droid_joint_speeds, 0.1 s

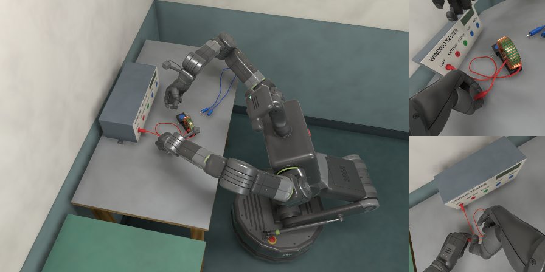R joints 146 46 -86 102 -79 91 -42, 564 -143 992, 25 70 -67, 44 -70 -57, 13, tips 17 27 107, 17 67 108, 6 43 74, -10 40 66, -21 39 60. L joints 158 9 -135 91 -21 30 162, 568 -54 836, -9 -6 -99, -54 84 0, 5, tips 14 -32 124, 22 -60 127, 6 -45 63, -10 -43 56, -22 -42 51. Torso joints 71. Base. Camera 501 745 2056, -5 -57 -82, -100 8 1

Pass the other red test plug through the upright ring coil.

[-0.09, -0.05, -0.05, 0.28, -0.11, -0.08, 0.27, 0.87, 0.000, 0.000, 0.000, 0.000, 0.000, 0.000, 0.000, 0.000, 0.000, 0.000, 0.000, 0.000, 0.000, 0.000, 0.000, 0.17, 0.18, 0.04, -0.02, 0.04, 0.26, -0.05, 0.85, 0.010, -0.002, 0.000, -0.018, -0.002, 0.001, 0.000, -0.010, 0.021, 0.000, 0.010, 0.040, 0.000, 0.010, 0.040, 0.000, 0.000, 0.000, 0.00]
